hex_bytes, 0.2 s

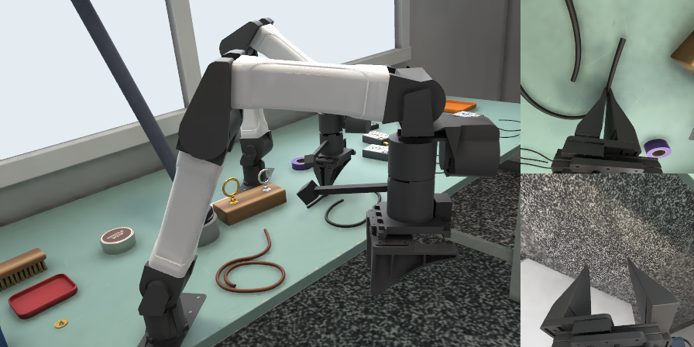R 112 383 541, -4 100 -2, 14 3 99, 64. L 104 492 1052, -1 100 -1, -79 0 61, 5. Camera 504, -4 37 93, 99 12 0

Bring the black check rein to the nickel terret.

8AB9607BE80D7AC6003DF8318097897DA8578DCFFF
